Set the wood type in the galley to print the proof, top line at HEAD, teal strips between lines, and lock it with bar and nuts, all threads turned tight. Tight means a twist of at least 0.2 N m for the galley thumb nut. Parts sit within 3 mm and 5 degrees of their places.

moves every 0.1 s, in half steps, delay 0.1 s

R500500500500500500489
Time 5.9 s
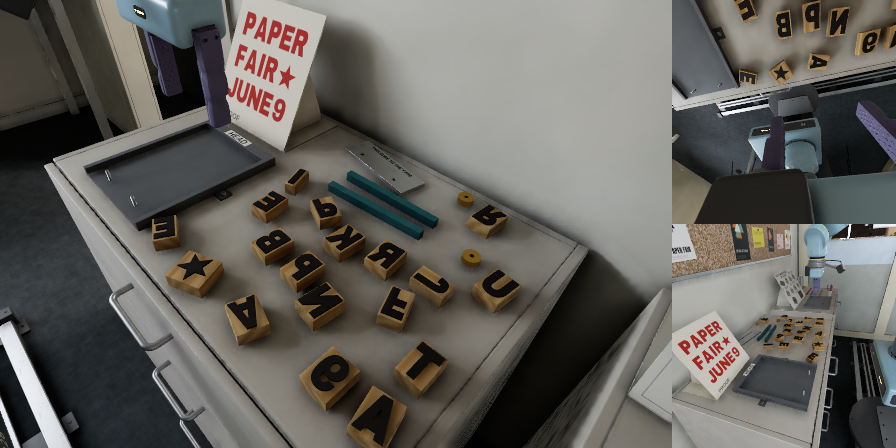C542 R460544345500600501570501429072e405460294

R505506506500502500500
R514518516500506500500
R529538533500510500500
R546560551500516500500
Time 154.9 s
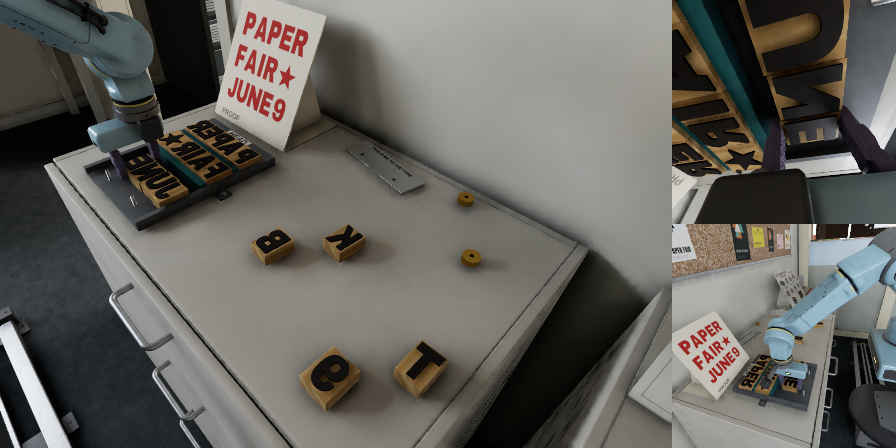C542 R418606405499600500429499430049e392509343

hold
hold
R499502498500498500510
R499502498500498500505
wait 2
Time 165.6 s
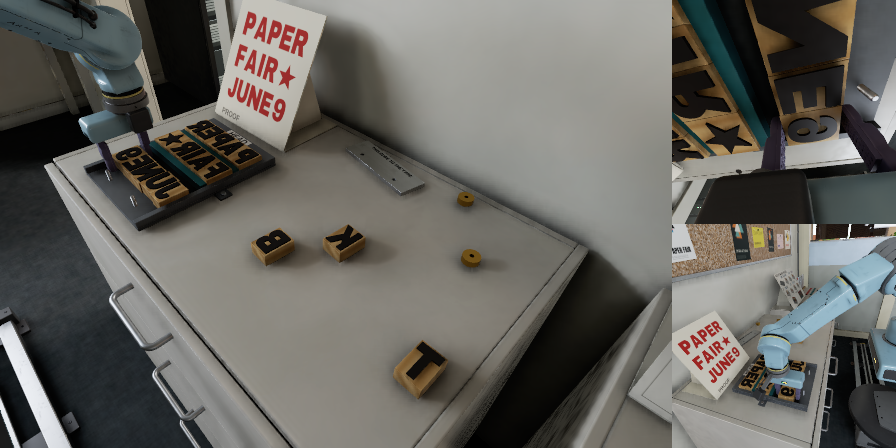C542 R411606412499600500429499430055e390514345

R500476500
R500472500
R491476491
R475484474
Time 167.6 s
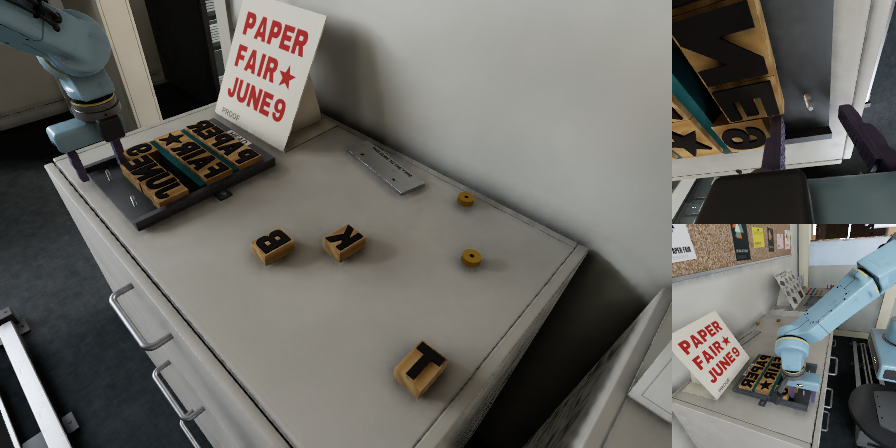C542 R403605404500600500429500429055e383507340

R508500474e496488491
R529500462
R539500466
R532500487
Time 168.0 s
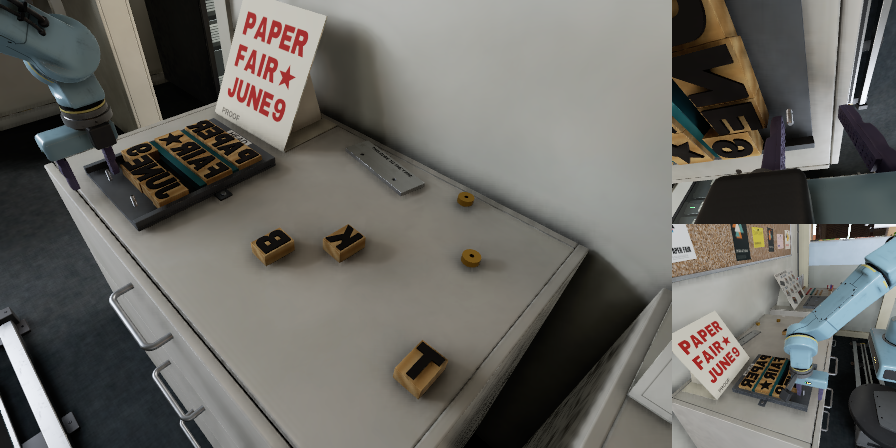C542 R402605398500600500430500429055e382503337

R523500507
R522500518
R519502517
R509500509
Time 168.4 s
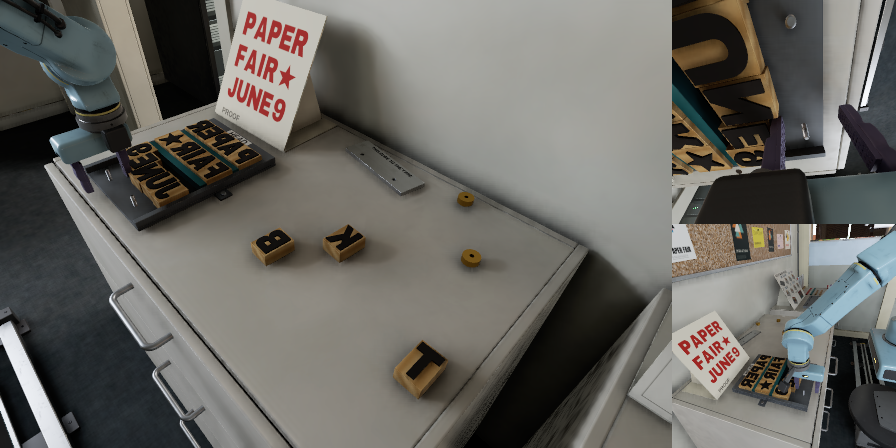C542 R409605396500600500430500429055e385503338

R502500504
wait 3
R501500502
R500500500
R488500488
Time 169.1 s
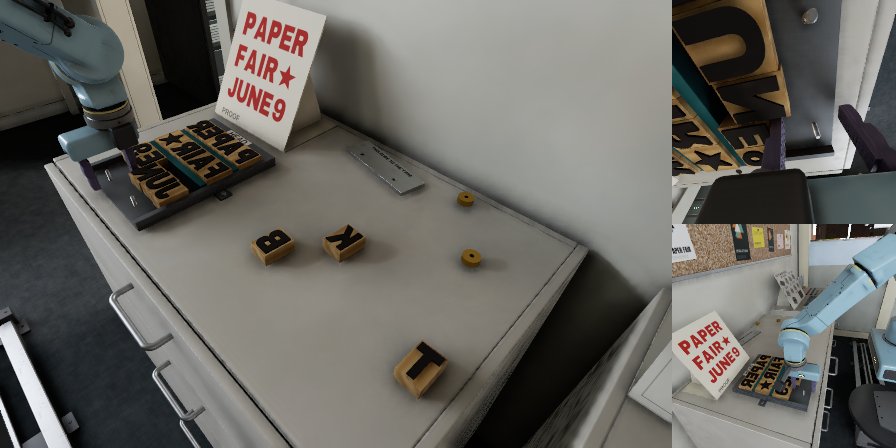C542 R410605398500600500430500429055e386504339

R476500474
R479498475
R497498479
R519500471
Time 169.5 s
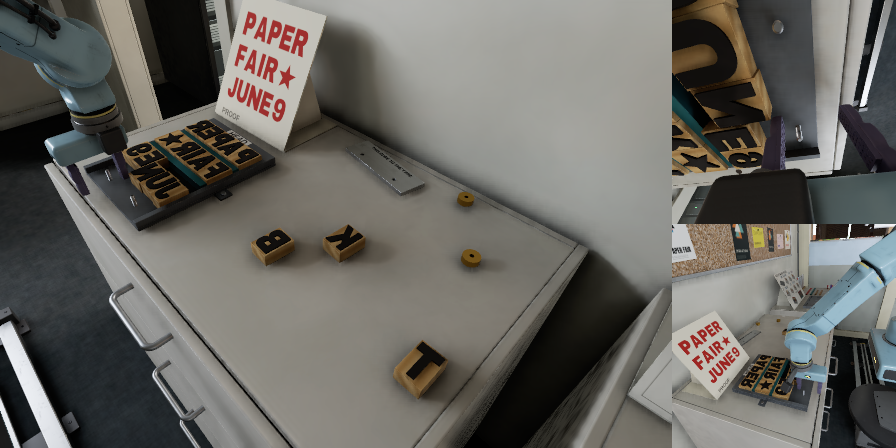C542 R407605394500600500429500429055e384501337

R535500461
R535500475
R523502498
R521502517
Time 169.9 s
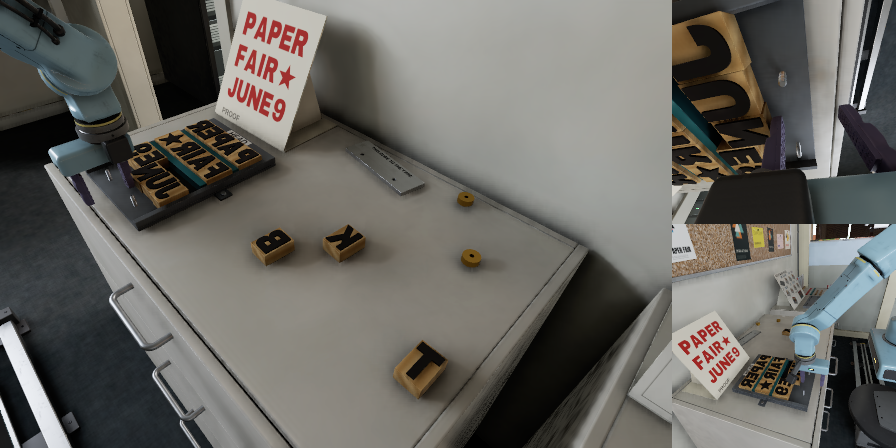C542 R413605388500600500429500429055e387498335

R523500520
R518500516
R505500506
R488500488
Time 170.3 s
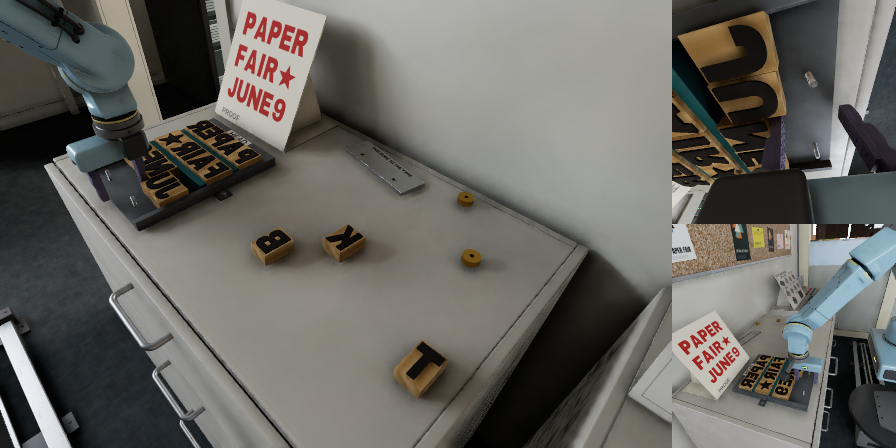C542 R417605391500600500429500429055e390500337

R475500474
R479498475
R497500479
R521500470
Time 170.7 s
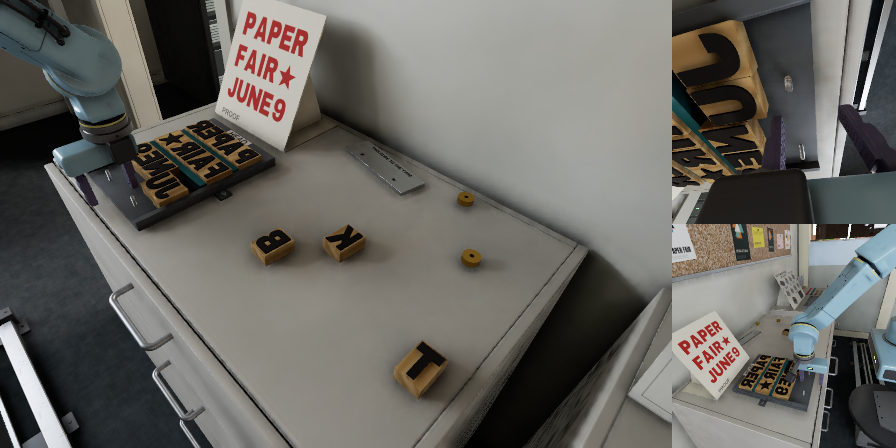C542 R414605387500600500430500429055e388498335

R537500461
R536500474
R527500496
R522500514
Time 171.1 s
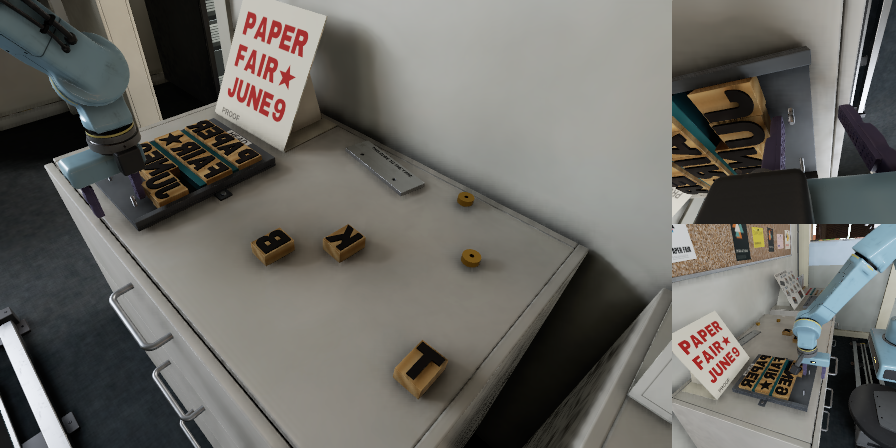C542 R420605381500600500430500429055e392494333

R523500520
R517500516
hold
R488502488
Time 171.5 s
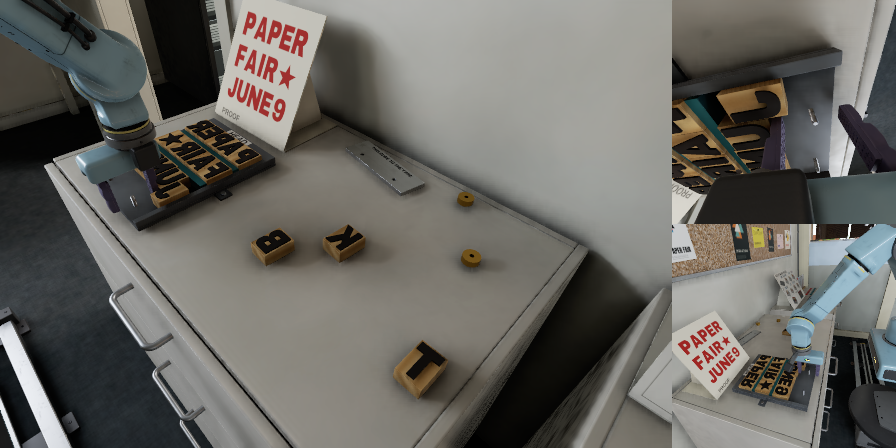C542 R424605384500600500429500429055e395496335

R475500474
R479498475
R495500480
R516502473
